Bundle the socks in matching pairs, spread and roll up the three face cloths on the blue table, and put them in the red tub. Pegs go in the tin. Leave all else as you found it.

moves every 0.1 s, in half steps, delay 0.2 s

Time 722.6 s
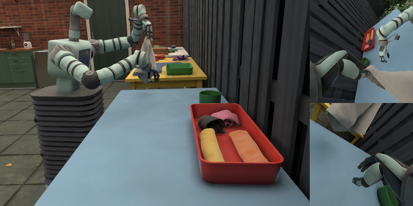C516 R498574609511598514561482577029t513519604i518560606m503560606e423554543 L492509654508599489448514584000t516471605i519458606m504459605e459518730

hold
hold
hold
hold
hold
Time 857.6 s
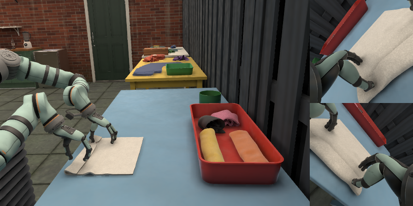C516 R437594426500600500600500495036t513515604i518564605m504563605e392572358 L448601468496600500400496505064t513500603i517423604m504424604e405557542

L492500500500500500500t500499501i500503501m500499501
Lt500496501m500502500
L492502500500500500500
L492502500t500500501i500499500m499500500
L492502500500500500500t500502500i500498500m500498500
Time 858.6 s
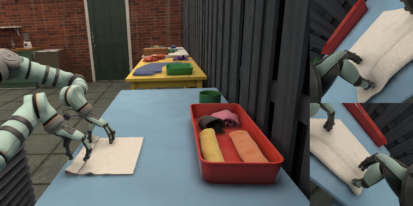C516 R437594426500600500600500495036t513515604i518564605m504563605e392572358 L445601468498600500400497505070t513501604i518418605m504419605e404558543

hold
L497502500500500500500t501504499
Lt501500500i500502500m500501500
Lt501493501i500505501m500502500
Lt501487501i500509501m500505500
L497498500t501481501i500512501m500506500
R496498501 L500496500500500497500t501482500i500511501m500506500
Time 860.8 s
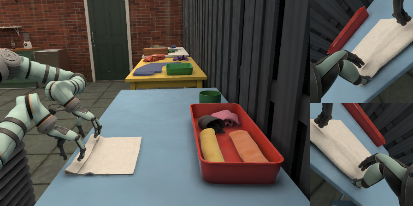C516 R432594426503600500600497495036t513515604i518564605m504563605e390573358 L435594468502600500400502505036t512485604i518437606m504436605e404556544

R494498500 L489502500
hold
hold
hold
R497500500 L500500500
R497504500 L500504500
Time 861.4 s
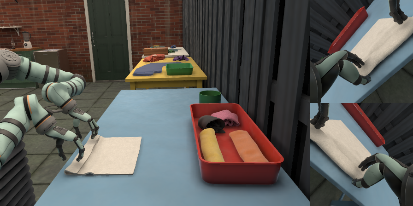C516 R431594426504600500600496495036t513515604i518564605m504563605e389574358 L432595468504600500400504505036t512485604i518437606m504436605e404558544

R497510500 L499508499
R496514499 L499512499
R496518499 L500516500
R494520500 L497518500
R484514501 L487512501500500497500
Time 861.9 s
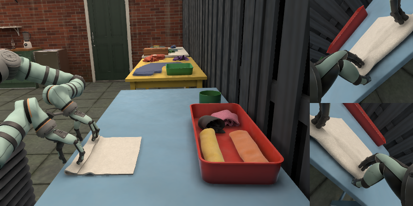C516 R431598426504600500600496495036t513515604i518564605m504563605e388575357 L433598468503600500400503505036t512485604i518437606m504436605e403560544

R476504501499498496500 L479504501500500494500e496506501
R472502503499498490500 L472502500500500492500e494508503
R470502501500500486500i500499500 L470502501499498487500
R470504501500500480500m499500500 L470504501500500480500i500500499m500501500
R472506500500500475500 L472506500500500475500
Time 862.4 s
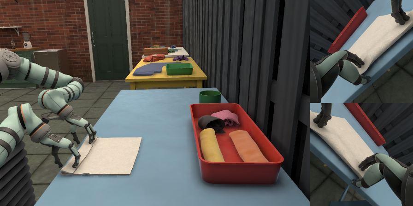C516 R426600426511599499599489496036t513515604i518564605m504564605e384578356 L428601468511599499401511505037t512485604i518436606m504436605e400563545

R475506500497500472500 L472506500499500473500
R476506501497500472500e489506494 L476506501499500470500
R479506501500500472500m500499500e493502493 L480506500499500470500
R483506500500500472500e491502494 L483506500499500470500
R484506501499500470500i500498500e492502497 L483506500500500472500i500501501
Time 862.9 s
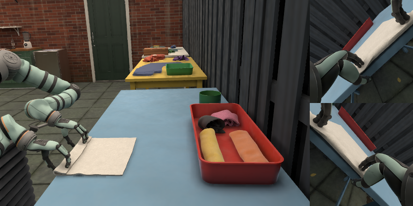C516 R420602426536593498593464496037t513515604i518564605m503564605e379581354 L423602469536593498407536504037t512485604i518436605m504436605e395571545

R484506501497500472500e493502499 L483506500499500473500
R484506501499500476500e494504500 L486504500499500476500m500502500
R487504501500500480500m500498500 L489504500499500479500
R492502500500500486500 L492504500499500484500
R494500500499500490500 L494502500500500489500
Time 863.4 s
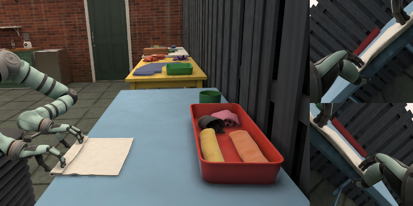C516 R418604427556583497583444496036t513515604i518563605m503564605e377582354 L420603469556583497417556504037t512485604i518436606m504436605e392575544

R497500500500500494500 L494500500
R497500500m501499499
Li500502499
hold
Ri501499500m500499500
Rt500502500i500497500m500497500 L500498500t500498500i500503500m500504500
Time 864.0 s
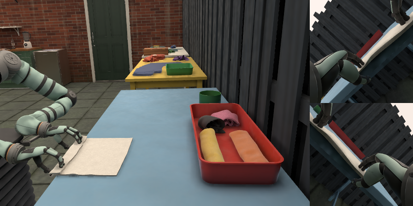C516 R417604427562579497579438496036t513515604i518563605m504564605e376583354 L419604469561579497421562504036t512485604i518437605m504436605e390577543

R500496500t500505500i500495500m500496500 L500496500t500495500i500504500m500506500
R503494500i500495500m500495500 L503494500i500504500
R503494500t500504500i500494500 Lt500496500i500504500m500506499
R503494500t500503500i500494500m500495500 L503496500t500496500i500504500m500506499
R503494500t500503500i500494500m500495500 L503494500i500504500m500506499
R503496500t500504500i500493499m500495500 L503494500t500496500i500504500m500506500
R503496500i500493499m500495500 L503494500t500496500i500505500m500505500
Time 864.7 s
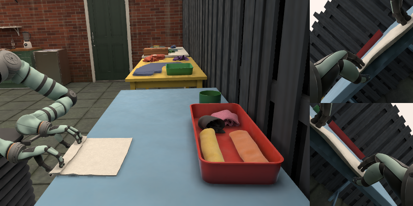C516 R418603427561579497579438496026t513520604i518558606m504559605e377583354 L420603469561579497421562504026t513480604i518441605m504441606e391576543

R501494499t500504500i500493499m500495500 L503494500t500496500i500505500m500506500e510492499
R501494499t500504500m500495500 L503496500t500496500i500505500m500506499
R503496500t500504500i500495500m500494500 L503496500t500496500i500505500m500506499
R503496500t500505500m500494500 L503494500t500496500i500505500
R503494500t500506500 L503494500t500496500
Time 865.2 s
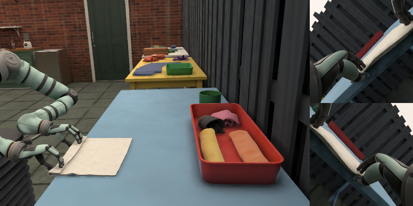C516 R419602426561579497579438496015t513524605i518551606m504553606e377582354 L421602469562579497421562504014t513474604i518448605m504448606e392575543

R503494500m500498499 L503496500t500498499m500502499
R503496500t500508498i499494498m500496498 L503496500t500494498i500505498m500503499
Rt501512496i499491497m500493497 Lt501490497i500508497m500505498
R500498500t501513496i499490497 Lt501490497
hold
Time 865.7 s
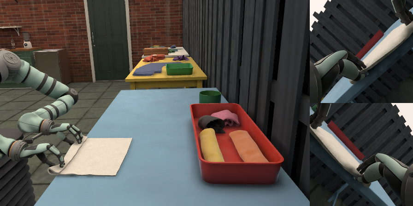C516 R420601426561579497579439496010t513526605i518548606m504550606e378582354 L422601469561579497421561504007t513470604i518452606m504451605e393574543

Rt501513496
Rt502512496
Rt502511497i499493497
Rt502509498i500494498
Rt501508498m500496499
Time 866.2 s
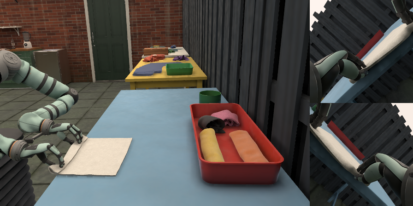C516 R420601426561579497579438496006t512529605i518546606m504548606e378582354 L422601469561579497421561504004t513469604i518452605m503452605e393574543

hold
Rt501507498i499495498
Ri499494498 L500496500
R500494500500500506500t501512496i499492497m500495497 L500492500500500506500
R503490500501500510500t502513496i499491497m500494498 L501488499500500508500
R506486500501500516500e511492500 L504486499500500514500
R507482499500500520500m500495498e513492501 L507484499501500521500
R510484499500500525500e507496504 L511482500501500527500e516478504
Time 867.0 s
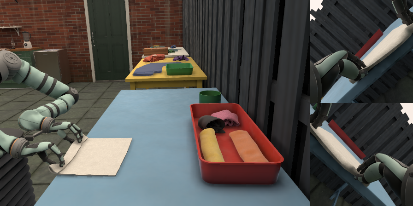C516 R421600427557582498582443496005t512528605i518545606m503547606e378582354 L423600468557582497418557504004t513469604i518452605m503452605e393574544

R511484500501500530500t502513496m500495498e507498507 L513484501501500530500e517474503
R511486500502500533500i499492497e509500511 L511486500502500533500e516476501
R511488500502500533500e509502514 L510488499502500533500e517478500
R511490500503500534500t502514496e510502516 L510490499502500533500
R510490499503500534500i500492497e511500517 L511490500502500533500
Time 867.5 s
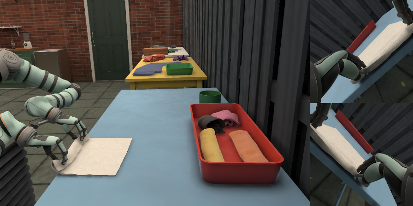C516 R423597426533595498594467496005t512528605i517545605m503545606e380581355 L425597468533595498406533505004t513469604i518453605m503453605e396569544

R511492497502500533500e514498520 L513492499502500533500i499507498
R513496499502500533500e517496520 L513494499503500534500
R514496500502500533500i499492497e520492520 L513496501503500534500
R514496500502500533500m501496498 L514496500500500534500t501490497m500503499
R513496499502500533500t502515495 L513496499500500534500
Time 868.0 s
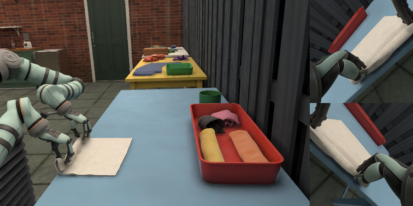C516 R427596426498600500600502495004t512527605i518544605m503545605e385581361 L429596468498600501400498505004t513470604i518454605m503453604e402560544

R511498500502500533500 L513496499502500533500m500503499
R514498500502500533500e537464503 L516496499502500533500
R516496499502500533500m500496498e540452497 L516498499502500533500
R516496499502500533500 L516498499502500533500t501489496m500503499
R516498499503500534500 L517498500502500533500
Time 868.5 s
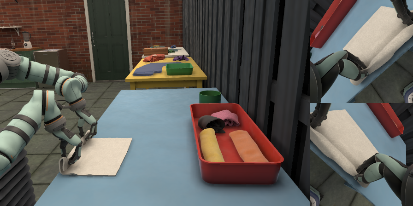C516 R429596426470595501595530496004t512528605i518544605m504545605e391575363 L432596468469595502405469505004t513470604i518454605m503454604e406556542

R516500499503500534500 L517500500502500533500
R517502497502500533500 L516502499502500533500
R518504499502500533500 L517504500502500533500
R517506500501500530500 L517506500501500530500
R513504499501500527500e516492527 L514506500501500527500
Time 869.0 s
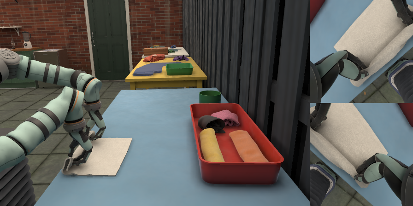C516 R434597426440580503580560496004t512528605i518543605m503544605e399566365 L436597468440580503420440504003t513471604i518455605m503454604e410552536

R510502499501500521500 L510504499500500523500
R507502499501500516500 L508500500501500516500
R504500499500500511500 L506498500501500510500
L500500500
R499498501
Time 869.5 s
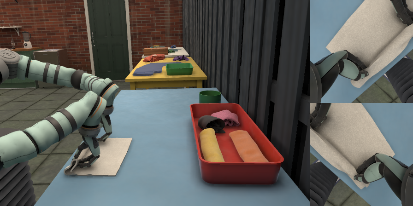C516 R437598426424565504565576497004t512528605i518543605m503544605e403562370 L439598468424565504435424503003t513470604i518455605m503454604e413550529

hold
hold
R494494497500502489500 L500496500499500490500i499506498
R490492499500502480500t501512496i499495498m500498499 L500496500497500480500t501492498i499503499m501501500e492514511
R493492501499500476500t501505498i500503499m500503500 L497494500499500476500t500498500i500497500m500496501
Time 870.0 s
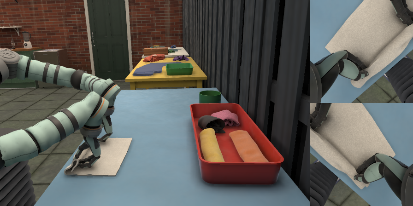C516 R437598426426567504567574497004t512528605i518543605m503544605e403562370 L440598468426567504433426504003t513470604i518455605m503454604e413550529

R497496500499500476500t501503499i500505500m500504500 L497494500500500475500t500501500i500495500m500495501
R500498500499500476500t501498500i500509500m500508500 L500496500499500476500t500505500i500492500m500493500
R501498499499500476500t500499500i500505500m500504500e484526499 L500496500499500476500t500503500i500496500m500497500
R500496500499500476500t500495500i499508500m500507500 L500496500500500477500t500505500i500495500m500495500
R499496499499500476500t500497500i500502500m500502500 L500496500500500477500t500502500i500498500m500498500
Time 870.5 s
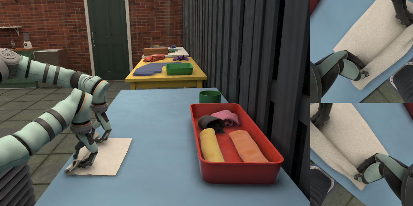C516 R437598426441581503581559496011t513528605i518551605m503551605e400566367 L440598467441581503419441504012t513473605i517448605m503448605e411553533

R499496499499500476500t500495500i500503500m500504500 L500496500499500476500t500504500i500496500m500496500
R500498500499500476500t500498500i500501500m500501500 L497496500499500476500i500498500m500498500
R500498500499500476500t500496500i500503500m500503500 L497496500499500476500t500504500i500497500m500496500e486520509
R499498501499500476500t500498500i500502500 L500498500499500476500
R499498501499500476500t500498500i500502500m500502500 L500500500499500476500i500498500
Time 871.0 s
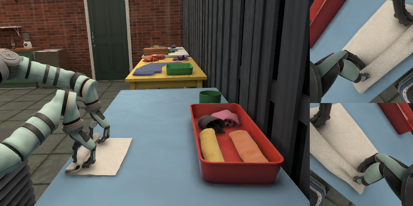C516 R438598426462592502592538495021t513523605i518556605m503556605e396571366 L441598468461592502408461505021t513477605i518444605m503444605e409555537

R499498499499500476500e480524500 L497500500499500476500
R499500499499500476500 L497500500499500476500
R496502501499500479500t500499500 L497500500500500477500
R496500501499500487500 L497498500500500486500
R497498500500500494500
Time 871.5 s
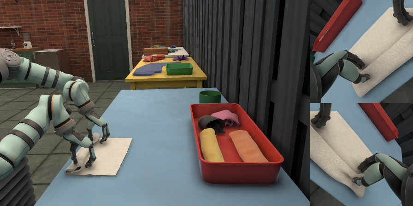C516 R439599426484599501599516495026t512520605i518558605m503558605e390577365 L442599468483599500402483505026t513480604i518442605m503441605e405560540

Rt501500500
hold
hold
R497492500499500499500 L497492500500500497500
R497488500499500496500 L497486500501498496500
R497482500500500494500 L497482500500498494500
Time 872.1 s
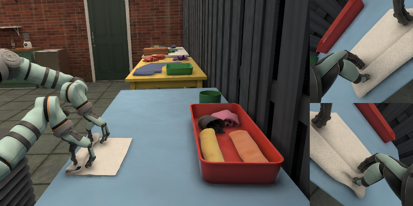C516 R439599426488599501599512495026t513520605i518558605m503558605e389578364 L442599467487599500401487505026t513480605i518441605m503441605e404561541

R494478500499498493500t501498500i500503500m500503500 L494478500499500493500t500503500i500497500m500498500
R486476500499498493500t500494500i500506500m500506500 L486476500500500492500t500506500i500494500m500494500
R480476500500500494500 L477476500501500493500t500506500
R473482501501500493500 L469482500501500493500
R467488502500500492500 L466488500500500492500
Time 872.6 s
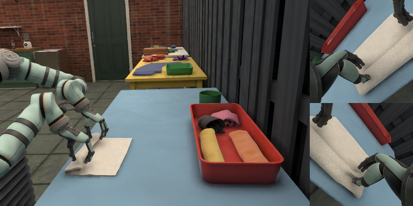C516 R438594426494600500600506495033t513516605i518562605m503562605e389578363 L440594468494600500400494505033t513483605i518437605m503438605e404559542

R470496501497500492500 L470496501500500492500
R476500501499500493500 L473500501500500492500
R483500500501500493500 L479502501499500493500
R486502500500500494500 L486500500500500494500
hold
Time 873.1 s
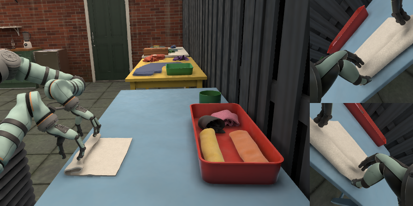C516 R431593426501600500600499495038t513514605i518564605m503564605e386580363 L433593468501600500400501505038t512486604i518436605m503435605e403560543

L496498499
hold
hold
R497500500 L497500500
R497504500 L500506500
R497508500 L500510500
